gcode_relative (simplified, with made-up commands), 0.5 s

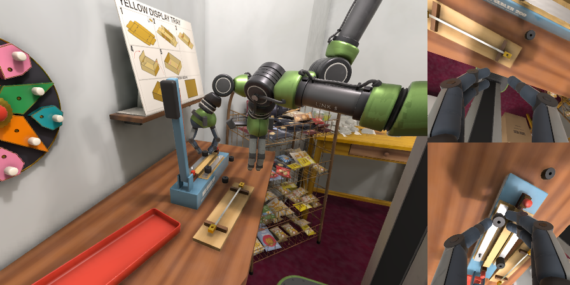R 566 -45 86, -4 -3 -100, -87 -50 5, 22, tips 0 -20 146, 12 19 147, -12 20 147. L 371 58 118, 0 0 -100, 26 -97 0, 30, tips 0 24 145, 12 -23 146, -12 -23 146. Base. Camera 296 620 382, 31 -88 -35, -94 -34 2

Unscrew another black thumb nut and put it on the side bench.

T1 G91 G1 X-0.2 Y1.5 Z-0.1 A-0.1 B0.1 C32.8 S0.5
T1 M100 (thumb) 0.0 8.0 -3.7
T1 M100 (index) 0.0 -5.5 -2.4
T1 M100 (middle) 0.0 -5.3 -2.4
T2 G91 G1 X0.0 Y0.0 Z0.0 A0.0 B0.0 C0.0 S29.7
